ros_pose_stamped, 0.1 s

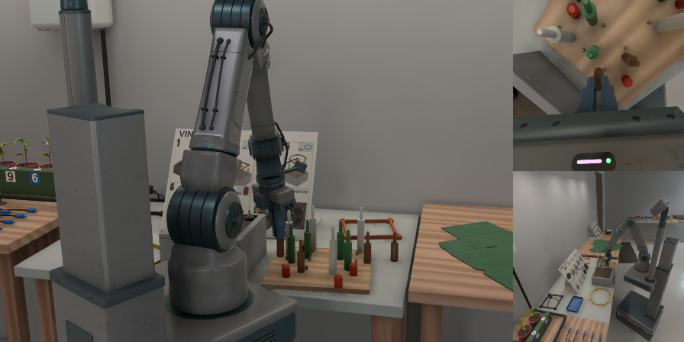R 434 168 844, 15 -2 -99, -17 -99 0, 7. Base. Camera -651 -845 1367, 69 69 -24, 70 -71 -3
pose: {position: {x: 0.4340, y: 0.1684, z: 0.8436}, orientation: {x: 0.993, y: -0.084, z: 0.077, w: 0.005}}
gripper: {position: 0.0065}
base: {forward: 0.0000, left: 0.0000, turn_left: 0.000}

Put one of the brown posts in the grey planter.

pose: {position: {x: 0.4126, y: 0.1685, z: 0.8985}, orientation: {x: 0.993, y: -0.088, z: 0.077, w: 0.006}}
gripper: {position: 0.0004}
base: {forward: -0.0002, left: 0.0000, turn_left: 0.000}
